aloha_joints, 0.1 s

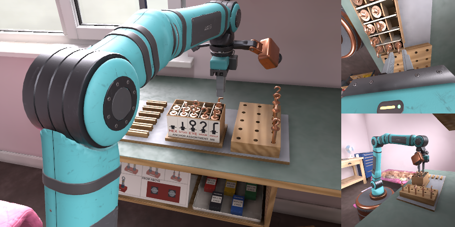R joints 15 12 87 0 81 80, 759 -187 166, 0 -1 -100, 100 -9 0, 22. Base. Camera -90 -241 613, 82 21 -53, 21 -98 -6
[0.260, 0.212, 1.510, -0.005, 1.413, 1.405, 0.20, 0.000, 0.000, 0.000]

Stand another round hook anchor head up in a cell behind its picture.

[0.335, 0.190, 1.517, -0.005, 1.431, 1.330, 0.20, 0.000, 0.000, 0.000]
